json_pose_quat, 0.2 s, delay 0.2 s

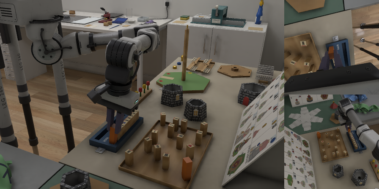R 616 -157 75, -14 -1 -99, -99 -3 14, 15. Camera 987 -705 495, -41 80 -43, 89 46 0
{"arm": {"position": [0.616, -0.157, 0.075], "rotation": [0.052, 0.716, -0.695, -0.046], "gripper": 0.015}}

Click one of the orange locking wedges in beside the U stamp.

{"arm": {"position": [0.611, -0.156, 0.068], "rotation": [0.013, 0.717, -0.697, -0.007], "gripper": 0.000}}
